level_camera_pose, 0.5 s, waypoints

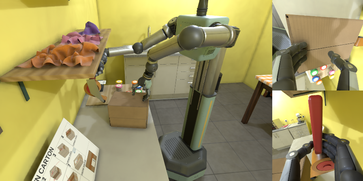R -295 427 949, -10 14 -98, -99 12 12, 16, tips 0 -17 144, 23 17 146, 0 16 147, -23 16 147. L 15 562 904, -33 94 6, -93 -34 15, 60, tips 0 39 145, 23 -38 146, 0 -38 146, -23 -38 146. Base. Camera 786, 0 50 87, 100 1 0
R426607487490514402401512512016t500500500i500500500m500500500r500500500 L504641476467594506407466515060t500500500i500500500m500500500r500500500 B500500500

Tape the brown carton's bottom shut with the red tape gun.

R428610487489515402401510512001t500528486i500481492m500482492r500482492 L504642476466594506407465515061t500500501i500495501m500499501r500499501
